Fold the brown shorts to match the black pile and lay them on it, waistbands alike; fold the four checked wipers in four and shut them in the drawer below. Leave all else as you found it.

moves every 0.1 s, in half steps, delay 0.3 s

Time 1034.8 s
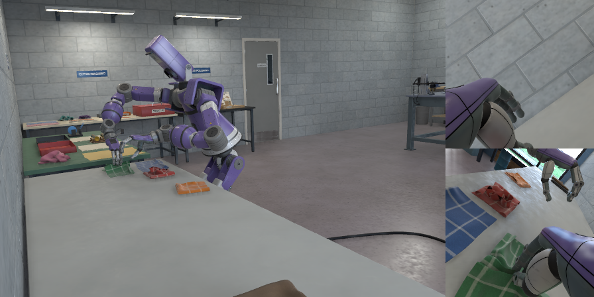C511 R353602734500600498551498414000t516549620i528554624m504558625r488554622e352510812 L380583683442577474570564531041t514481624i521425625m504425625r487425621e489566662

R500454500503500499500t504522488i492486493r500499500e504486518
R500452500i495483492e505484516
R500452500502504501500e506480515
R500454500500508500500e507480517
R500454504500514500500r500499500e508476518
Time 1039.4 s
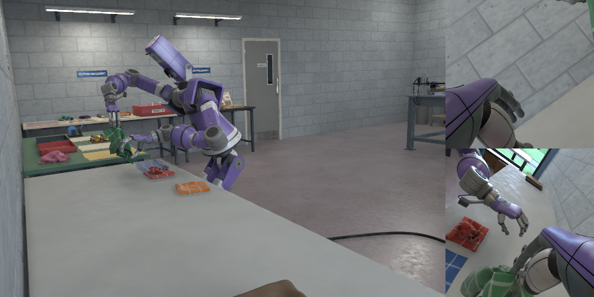C511 R356554733501600500532500405000t513550620i524554625m503558625r488551622e359491826 L380584683442577474570564531041t514481624i521425625m504425625r487425621e489567662

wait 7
R503508499
R505516498500502500500
R506522497
R507526495500502500500
R506530494499504502500
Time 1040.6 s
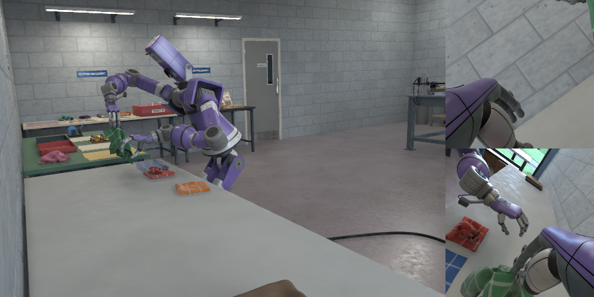C511 R357555733501600500532500405000t513550620i524554625m503558625r488551622e359491826 L380584683442577474570564531041t514481624i521425625m504425625r487425621e489567662

R503532495499504502500
R498528495500504500500
R492526493
R484526491500502500500
R478524490500502500500
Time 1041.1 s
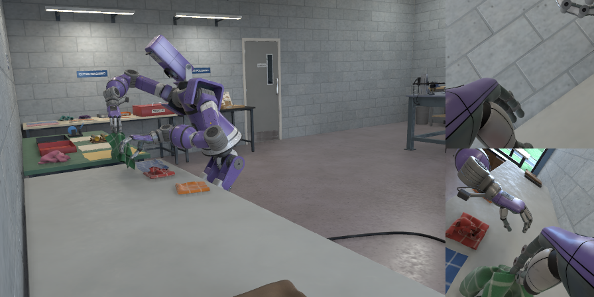C511 R358563732500600500529500404000t513550620i524554625m503558625r488551622e358492823 L380584683442577474570564531041t514481624i521425625m504425625r487425621e489567662

R473522487500504500500
R470522488
R472522489499502502500
R473522487499502502500
R474522488500502500500
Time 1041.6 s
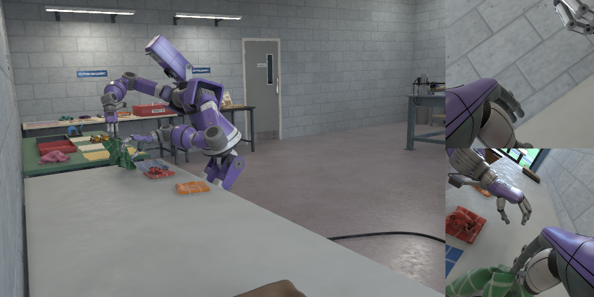C511 R352569729500600500526500404000t513550620i524554625m503558625r488551622e356497819 L380584683442577474570564531041t514481624i521425625m504425625r487425621e489567663

R474520488500504500500
R476522489
R476522489499504502500
R476522489
R476522489500502500500
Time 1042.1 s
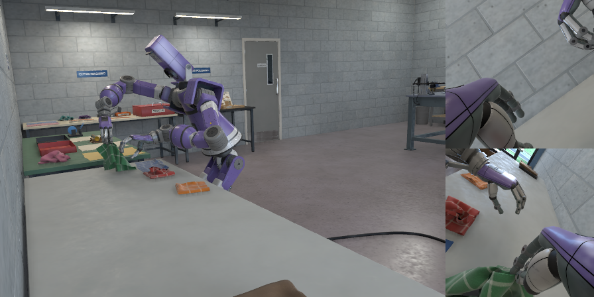C511 R345575726500600500524500403000t513550620i524555625m503558625r488551622e354502815 L380584683442577474570564531041t514481624i521425625m504425625r487425621e489567663

R474522488500502500500
R474522488500504500500
R476522489
R475522491499502502500
R475522491499504502500
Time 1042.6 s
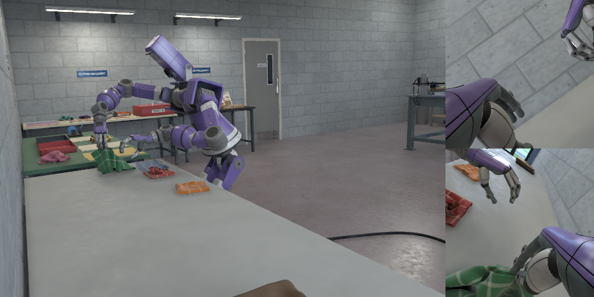C511 R338581723500600500522500402000t513550620i524555625m503558625r488551622e352508811 L380584683442577474570564531041t514481624i521425625m504425625r487425621e489567663

R476522489
R476522489500504500500
R476524489
R475522491500504500500
R477522492
